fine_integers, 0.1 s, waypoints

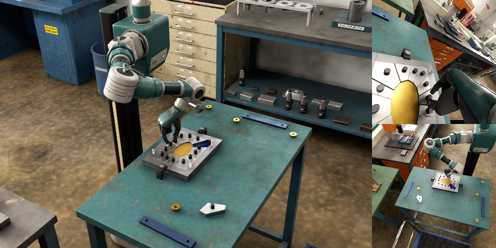R 321 -265 57, -2 -1 -100, -63 -78 2, 5, tips 15 32 124, 16 58 126, 7 45 62, -10 42 56, -22 42 51. Base. Camera 1051 -1426 993, -42 74 -53, 88 48 -3
32055,-26523,5708,29456,-10442,-249,486,1543,3168,12447,1602,5814,12586,672,4494,6243,-1010,4201,5612,-2190,4209,5102,0,0,0

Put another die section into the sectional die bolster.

33627,-27666,7904,29451,-10459,-242,1024,1540,2699,12451,1498,6426,12593,671,4493,6336,-1048,4145,5686,-2107,4124,5150,-37,-42,0
